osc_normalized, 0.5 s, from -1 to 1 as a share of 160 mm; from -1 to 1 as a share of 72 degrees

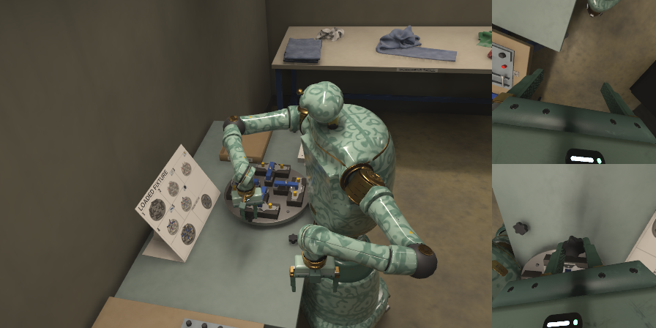R 423 12 966, -1 0 -100, 98 -19 -1, 34. L 341 451 1045, 0 0 -100, -94 34 0, 110. Base. Camera 656 1178 2126, -16 -78 -61, -96 27 -9

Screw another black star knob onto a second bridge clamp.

[0.002, 0.000, -0.001, 0.000, 0.000, 0.000, 0.55, 0.002, 0.001, -0.001, 0.000, 0.000, 0.000, -1.00, -0.121, 0.052, -0.034]
